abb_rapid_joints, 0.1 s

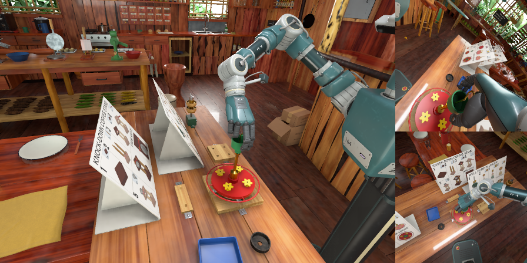R joints 130 27 -129 96 -17 54 109, 470 24 233, -1 1 -100, -25 97 1, 61, tips 15 8 125, 24 84 126, 7 84 126, -10 41 60, -22 40 54. Torso joints 683. Base. Camera 587 576 593, 3 -85 -52, -100 -6 4
MoveAbsJ [130.4,26.8,-128.6,96.4,-17.4,53.8,108.9], vmax, fine, tool0;
g_MoveTo 61.1;
Set_thumb [15.3,8.2,124.6];
Set_index [24.1,84.3,125.5];
Set_middle [6.5,84.3,125.7];
Set_ring [-9.9,41.2,60.1];
Set_little [-21.9,40.1,54.1];
Set_torso [683.4];
Set_base [0.0,0.0,0.0];

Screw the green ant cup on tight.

MoveAbsJ [126.3,24.9,-124.7,90.7,-18.3,63.6,99.7], vmax, fine, tool0;
g_MoveTo 60.6;
Set_thumb [15.0,8.6,124.5];
Set_index [24.1,84.6,125.5];
Set_middle [6.5,84.6,125.7];
Set_ring [-9.9,40.1,64.9];
Set_little [-20.7,38.8,58.5];
Set_base [0.0,-0.1,0.0];
